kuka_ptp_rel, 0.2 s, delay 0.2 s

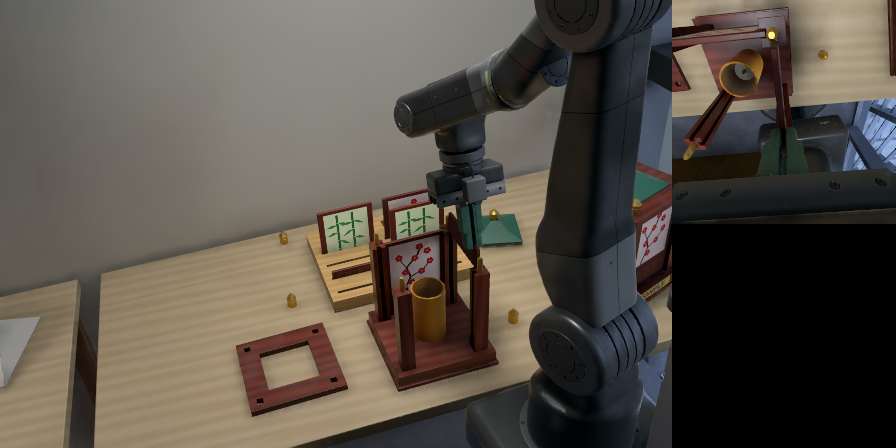R joints -17 12 108 5 74 18, 329 32 235, -26 1 -96, -6 -100 1, 5. Torso joints 450. Camera -479 452 899, 80 -20 -56, -31 -95 -10

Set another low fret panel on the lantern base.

PTP_REL {A1 -0.01, A2 2.93, A3 2.14, A4 0.16, A5 -5.06, A6 -0.47}
GRIP(0.0)
